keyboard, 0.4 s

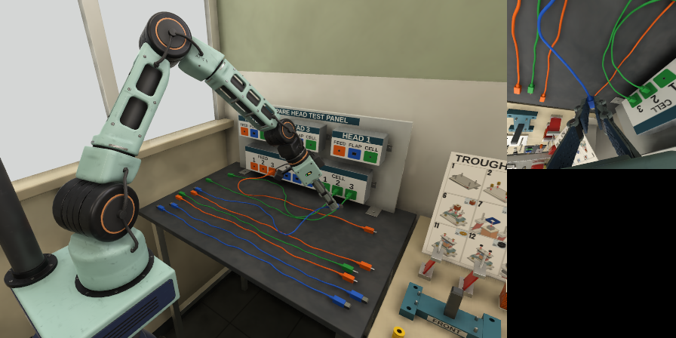R 223 457 741, 57 82 3, -6 0 100, 13. Base. Camera 570, -1 41 91, 100 3 0

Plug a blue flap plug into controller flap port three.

> a37 r4 w64 q16 x13
